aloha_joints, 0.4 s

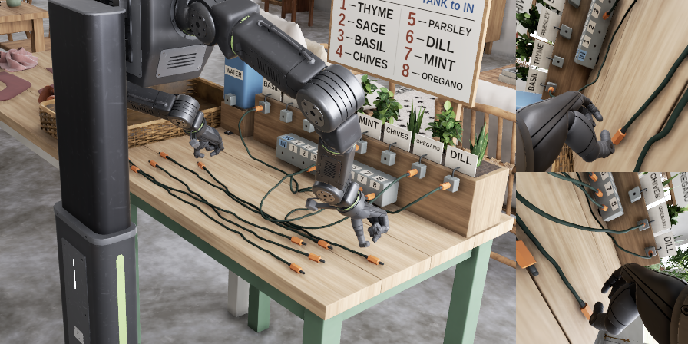R joints 12 77 -73 104 -22 -40 83, 342 -440 35, 7 -40 -92, 98 18 0, 9, tips 14 24 90, 14 55 92, 6 37 62, -8 34 55, -18 33 50. L joints -4 38 -52 114 -24 -72 48, 346 191 35, 7 40 -91, -98 18 0, 9, tips 14 -25 91, 14 -55 92, 6 -37 62, -8 -34 56, -18 -33 50. Torso joints 893. Base. Camera -812 -1364 826, 60 69 -39, 76 -64 4
[-0.064, 0.656, -0.905, 1.984, -0.422, -1.260, 0.832, 0.11, 0.014, -0.025, 0.091, 0.014, -0.055, 0.092, 0.006, -0.037, 0.062, -0.008, -0.034, 0.056, -0.018, -0.033, 0.050, 0.208, 1.337, -1.274, 1.813, -0.380, -0.704, 1.451, 0.11, 0.014, 0.024, 0.090, 0.014, 0.055, 0.092, 0.006, 0.037, 0.062, -0.008, 0.034, 0.055, -0.018, 0.033, 0.050, 0.893, 0.000, 0.000, 0.000]

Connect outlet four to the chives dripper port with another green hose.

[-0.070, 0.653, -0.913, 1.966, -0.438, -1.238, 0.839, 0.09, 0.014, -0.026, 0.091, 0.014, -0.053, 0.092, 0.006, -0.037, 0.062, -0.009, -0.034, 0.055, -0.018, -0.033, 0.049, 0.200, 1.321, -1.274, 1.798, -0.385, -0.718, 1.462, 0.08, 0.014, 0.026, 0.090, 0.014, 0.053, 0.092, 0.006, 0.037, 0.062, -0.008, 0.034, 0.055, -0.018, 0.033, 0.049, 0.892, 0.000, 0.000, 0.000]
